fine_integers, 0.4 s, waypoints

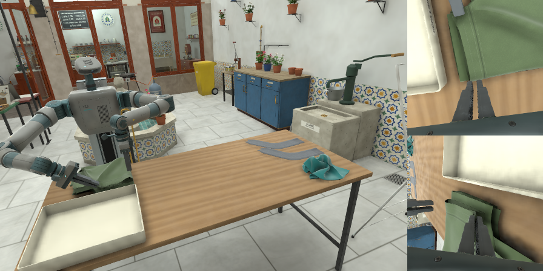R 673 -44 64, -8 74 -67, -2 -67 -74, 4. L 661 132 107, 0 0 -100, -100 1 0, 9. Base. Camera 1851 146 728, -87 31 -39, 36 93 -7
67250,-4353,6412,-23037,-160,969,422,66103,13238,10731,22086,-22301,37,927,0,0,0

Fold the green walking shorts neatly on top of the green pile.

67524,-4198,6403,-23044,-332,993,0,66101,13192,10761,22059,-22325,36,963,-16,-2,0
